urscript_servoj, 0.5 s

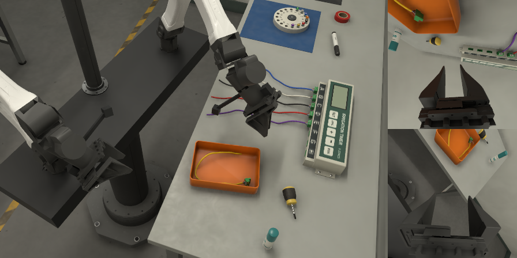R joints -7 -62 163 42 69 117, 258 -227 134, 60 28 -75, 75 -52 41, 75. L joints 30 25 98 7 111 37, 537 66 134, 80 -5 -60, -15 95 -27, 35. Camera 663 -585 966, -29 53 -80, 86 50 2
servoj([-0.1288, -1.0739, 2.8407, 0.7311, 1.2065, 2.0335]) # right
rq_move(0) # right
servoj([0.5251, 0.4277, 1.7184, 0.1251, 1.9377, 0.6424]) # left
rq_move(136) # left

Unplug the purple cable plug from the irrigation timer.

servoj([0.3215, 0.4000, 1.8922, -0.0456, 1.9271, 0.3989]) # left
